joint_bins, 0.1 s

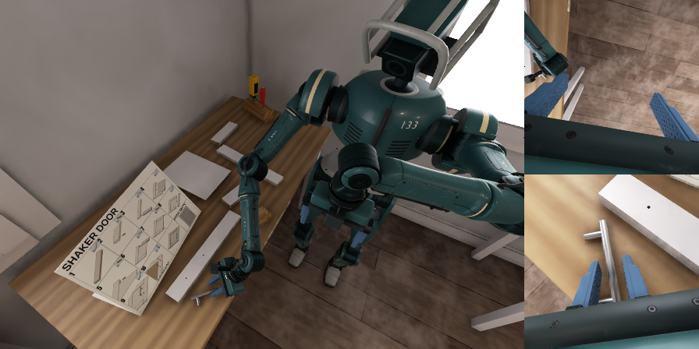R joints 52 21 -74 55 18 -70 -95, 622 -286 825, 43 -48 -76, -63 -76 12, 29. L joints 108 7 -85 75 -75 101 -110, 462 -22 1217, 0 0 -100, 0 100 0, 110. Torso joints 492. Base. Camera 781 -31 1719, -58 -30 -75, -48 88 2

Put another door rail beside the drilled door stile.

123 145 131 154 132 118 136 161 128 128 128 128 128 128 128 255 128 128 128 128
